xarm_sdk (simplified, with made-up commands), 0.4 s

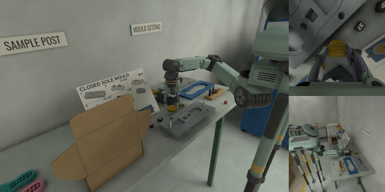R 568 172 63, 0 0 -100, 67 74 0, 51. Base. Camera 29 760 531, 72 -53 -44, -62 -78 -9
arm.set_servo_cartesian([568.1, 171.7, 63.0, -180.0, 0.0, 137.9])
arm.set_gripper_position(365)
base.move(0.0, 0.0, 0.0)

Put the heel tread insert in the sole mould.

arm.set_servo_cartesian([516.8, 195.5, 96.8, -180.0, 0.1, 114.9])
arm.set_gripper_position(282)
base.move(0.0, -0.1, 0.0)
